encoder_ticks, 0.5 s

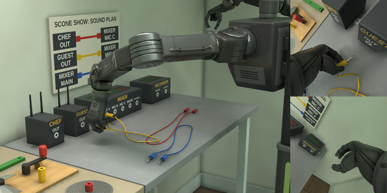R joints 140 77 -115 115 87 -65 30, 498 -316 359, 17 3 -98, 97 17 17, 25, tips 13 21 104, 20 58 105, 6 59 105, -8 34 55, -18 33 50. L joints 104 77 -126 98 83 -69 117, 452 437 52, 7 -50 -86, 4 -86 50, 10, tips 12 -26 104, 20 -48 106, 4 -49 105, -8 -34 48, -18 -34 44. Torso joints 756. Base. Camera -657 1398 533, 66 -71 -25, -73 -68 -1
3644,2920,737,3356,3043,1303,2394,25,13,21,104,20,58,105,6,59,105,-8,34,55,-18,33,50,3233,2920,619,3157,2989,1265,3378,10,12,-26,104,20,-48,106,4,-49,105,-8,-34,48,-18,-34,44,756,0,0,2048

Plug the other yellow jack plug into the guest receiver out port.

3644,2921,737,3357,3043,1303,2394,26,13,21,104,20,58,105,6,58,105,-9,34,55,-18,33,50,3221,2906,630,3150,3013,1272,3462,0,14,-42,99,18,-40,103,5,-43,102,-8,-34,48,-18,-34,44,756,0,0,2048
